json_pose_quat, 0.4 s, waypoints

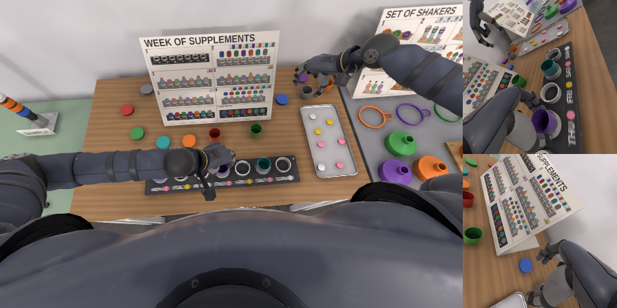R 520 -300 152, 0 0 -100, 76 64 0, 59, tips 15 10 125, 24 83 125, 6 84 126, -10 40 66, -21 39 59. L 304 6 44, 0 0 -100, -50 87 0, 37, tips 15 -19 124, 24 -71 126, 6 -71 125, -10 -42 56, -22 -42 51. Base. Head -6 69. Camera 106 -6 674, 36 -4 -93, -10 -100 0
{"right": {"position": [0.520, -0.300, 0.152], "rotation": [0.002, 0.422, 0.907, -0.001], "gripper": 0.059, "thumb": [0.015, 0.010, 0.125], "index": [0.024, 0.083, 0.125], "middle": [0.006, 0.084, 0.126], "ring": [-0.010, 0.040, 0.066], "little": [-0.021, 0.039, 0.059]}, "left": {"position": [0.304, 0.006, 0.044], "rotation": [0.000, -0.259, 0.966, 0.001], "gripper": 0.037, "thumb": [0.015, -0.019, 0.124], "index": [0.024, -0.071, 0.126], "middle": [0.006, -0.071, 0.125], "ring": [-0.010, -0.042, 0.056], "little": [-0.022, -0.042, 0.051]}, "base": [0.000, 0.000, 0.000], "head": [-0.099, 1.200]}

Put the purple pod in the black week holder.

{"right": {"ring": [-0.010, 0.040, 0.065]}, "left": {"position": [0.304, 0.006, 0.047], "gripper": 0.044, "thumb": [0.015, -0.015, 0.124], "index": [0.024, -0.075, 0.126], "middle": [0.006, -0.075, 0.125], "ring": [-0.011, -0.042, 0.057]}, "head": [-0.098, 1.199]}
